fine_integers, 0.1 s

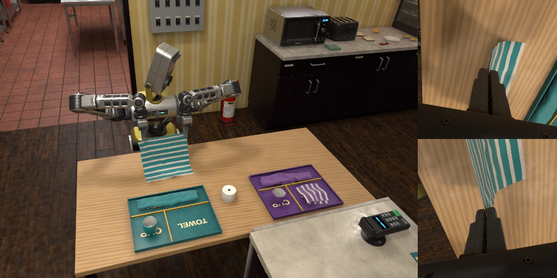R 322 -109 192, 13 2 -99, 99 0 13, 2. L 323 110 178, 12 -3 -99, 99 0 12, 2. Base. Camera 1707 -229 1178, -77 26 -58, 29 95 4
32208,-10880,19157,21615,21675,1564,181,32270,11010,17837,21456,21469,949,193,0,0,0

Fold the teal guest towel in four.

30772,-10851,18054,21480,21552,1684,285,30842,11032,16735,21393,21401,1077,295,0,-1,0
